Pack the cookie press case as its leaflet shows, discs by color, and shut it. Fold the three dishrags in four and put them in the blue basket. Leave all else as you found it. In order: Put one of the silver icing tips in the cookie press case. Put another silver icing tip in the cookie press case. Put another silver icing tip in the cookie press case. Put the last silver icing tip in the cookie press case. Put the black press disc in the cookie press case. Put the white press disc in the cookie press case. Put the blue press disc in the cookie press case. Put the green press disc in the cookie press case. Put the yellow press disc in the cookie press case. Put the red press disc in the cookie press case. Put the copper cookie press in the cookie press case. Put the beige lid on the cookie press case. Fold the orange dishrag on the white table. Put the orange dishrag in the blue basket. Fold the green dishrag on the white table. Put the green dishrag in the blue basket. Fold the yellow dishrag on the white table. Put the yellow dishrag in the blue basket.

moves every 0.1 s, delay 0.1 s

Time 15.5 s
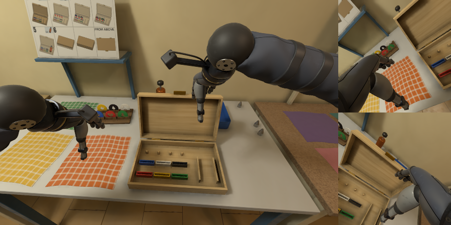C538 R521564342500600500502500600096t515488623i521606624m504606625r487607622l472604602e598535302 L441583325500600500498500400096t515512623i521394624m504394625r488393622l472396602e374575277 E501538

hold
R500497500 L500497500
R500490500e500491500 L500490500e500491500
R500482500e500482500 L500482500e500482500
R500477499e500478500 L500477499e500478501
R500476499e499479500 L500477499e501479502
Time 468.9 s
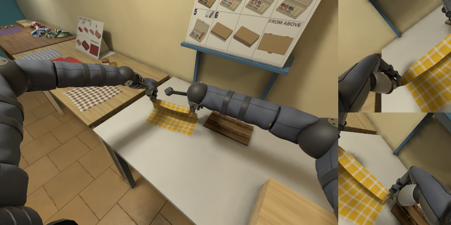C544 R526613377504599513522486597000t513539625i520549625m503551625r488547622l473549610e584564298 L478613397507599512446514417000t516462625i522449626m505451624r487453622l472451609e406541321 E515544

hold
R500502500 L501502501
R501504500 L502504501499500501500
R502507501 L502507501
R503509500499500500500 L502510501
R502512497498500500500 L502512498499499501500
R501513495 L501513495
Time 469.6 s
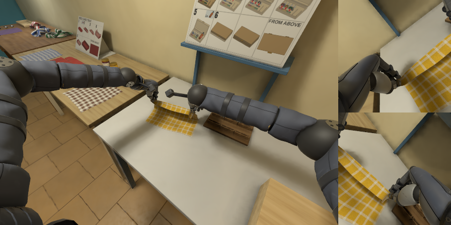C544 R526617377503599512522487597000t513539625i520549625m503551625r488547622l473549610e584566297 L479617397506599511446512417000t516462625i522449626m505451624r487453622l472451609e408543322 E515544

R500512493499500501500 L499512492499500501500
R498510490498500501500 L497511490498500501500e498500499
R497510489498500501500i499485493m501492496 L497510490
R497511490498500501500 L498510490498500500500e495506498
R497511491 L497511490e492513497
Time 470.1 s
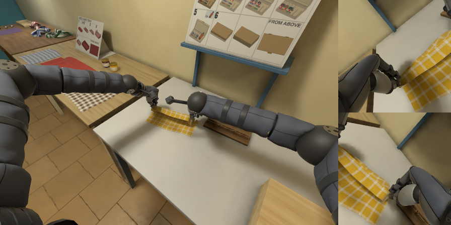C544 R526623373502600509522491597000t514541624i523550626m503551625r488547622l473549610e585570296 L478623393505600508446509416000t516462625i522449626m505451624r487453622l472451609e406545322 E515544

R497511491498500501500m501494498 L496511492498500501500
R497512491t505523489 L496512492498500501500
R498512493498500501500 L498512492498500501500
R499511494 L498511494498500501500
R499510496498500500500i495486494 L499510496
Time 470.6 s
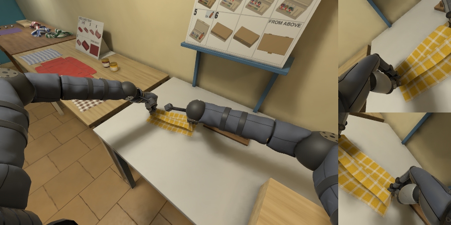C544 R524630368500600506522494597000t513550622i525548625m503551626r488547622l473549610e585574295 L477630388503600504446505416000t516462625i522449626m505451624r487453622l472451609e405549321 E515544

R499508498498500500500 L499508498499500501500
R500505499i496485493m502491495 L499506499
R500503499i500483493
hold
Ri498488494
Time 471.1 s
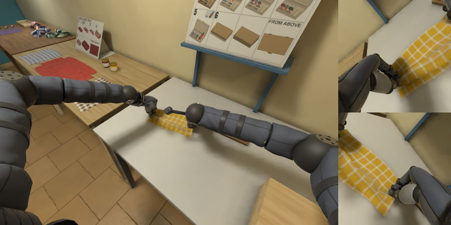C544 R524633367500600504522496597000t512550622i522546624m505553627r488547622l473549610e585575295 L476633387502600503446503416000t516462625i522449626m505451624r487453622l472451609e405550322 E515544

hold
Rt503502499i499500499m499495497r500504500l500503500
Rt504504499i500499499m499494497
Rt505513495i500494497m500491496
Rt506516492i499492496m501490495
